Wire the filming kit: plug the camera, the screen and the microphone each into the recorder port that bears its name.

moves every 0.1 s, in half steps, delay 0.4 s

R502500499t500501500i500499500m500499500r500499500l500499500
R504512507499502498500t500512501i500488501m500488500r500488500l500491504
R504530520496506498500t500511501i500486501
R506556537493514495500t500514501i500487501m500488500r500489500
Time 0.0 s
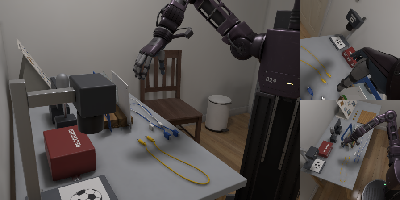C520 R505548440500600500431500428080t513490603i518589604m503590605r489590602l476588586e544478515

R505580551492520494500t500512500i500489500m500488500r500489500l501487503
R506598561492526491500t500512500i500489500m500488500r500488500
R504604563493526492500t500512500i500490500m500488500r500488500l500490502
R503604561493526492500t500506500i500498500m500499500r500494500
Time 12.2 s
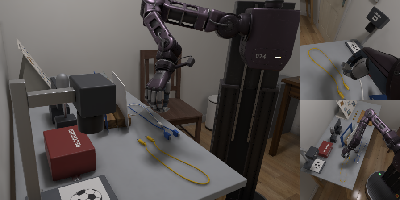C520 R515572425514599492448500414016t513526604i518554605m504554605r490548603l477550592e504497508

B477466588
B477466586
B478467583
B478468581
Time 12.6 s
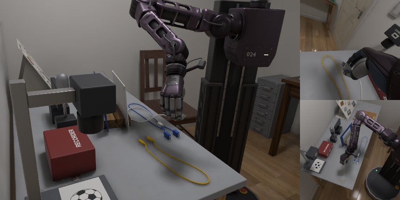C520 R527572413515599496472500404015t513526604i518554605m504554605r490548603l477550592e495497489

B479469578
B480471574
B482473568
B483475564
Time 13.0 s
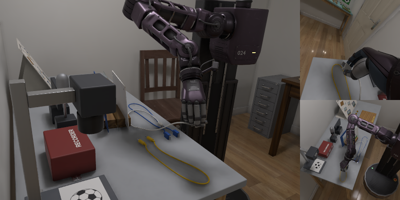C520 R541572403516599500496500400015t513526604i518554605m504554605r490548603l477550592e491497470

B484478558
B485480552
B487483545
B489485539
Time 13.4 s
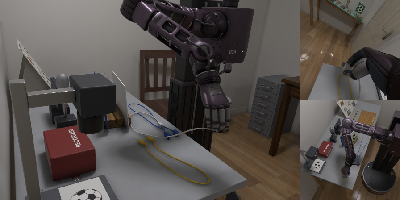C520 R554572398516599503516500401015t513526604i518554605m504554605r490548603l477550592e491497453

B491488532
B493491525
B495494517
Rt502520493m500491497 B497496509
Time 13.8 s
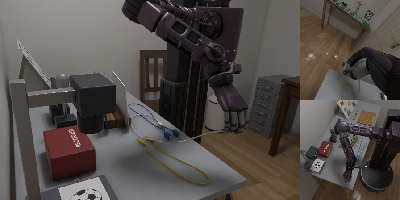C520 R563572397515599505530500405015t513526604i518554605m504554605r490548603l477550592e494497441

hold
hold
hold
hold
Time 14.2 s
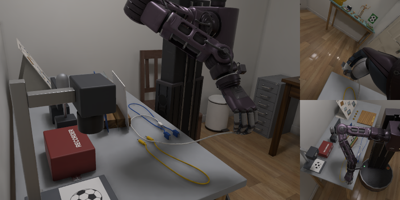C520 R568572396515599506537500407015t513526604i518554605m504554605r490548603l477550592e496497435

R490504506500488500500
R475508511500472500500
R458514519500452500500
R445516522500440500500
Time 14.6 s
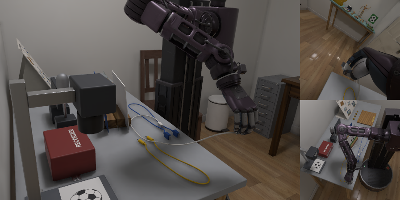C520 R568572396515599506537500407016t513526604i518554605m503554605r490548603l477550592e496497435

R436516524498432501500
R435514523497430500500
R438514523500430500500
R436516524502430499500e531486484
